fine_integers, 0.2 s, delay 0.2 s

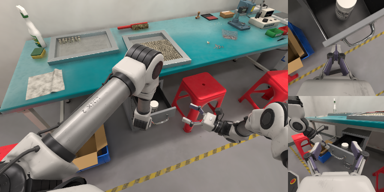R 607 22 731, 12 99 0, 99 -12 0, 86. L 556 223 580, 51 12 -85, 24 -97 0, 0. Camera 128 34 1327, 61 29 -74, 43 -90 0
60709,2242,73148,-12990,-11476,-12999,8612,55628,22295,57997,-29389,-3590,-8398,0

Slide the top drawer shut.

60711,2257,73129,-12982,-11477,-12996,8610,60983,27683,57636,-28526,-3468,-10428,28
